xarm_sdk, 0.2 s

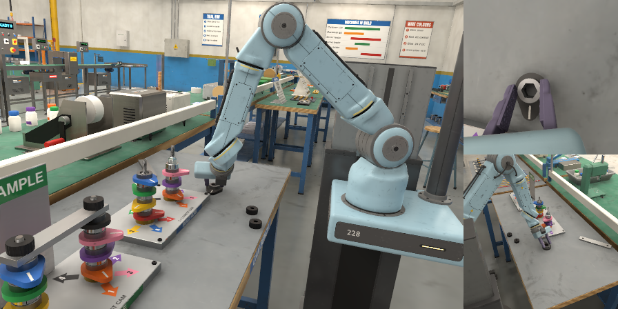R 73 -440 25, -61 -20 -76, -31 95 0, 35. Camera 1038 -144 404, -93 -26 -27, -28 96 6
arm.set_servo_cartesian([73.2, -440.2, 25.1, -179.9, -40.1, -161.8])
arm.set_gripper_position(412)

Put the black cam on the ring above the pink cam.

arm.set_servo_cartesian([73.1, -440.1, 24.2, -179.9, -40.1, -161.8])
arm.set_gripper_position(288)
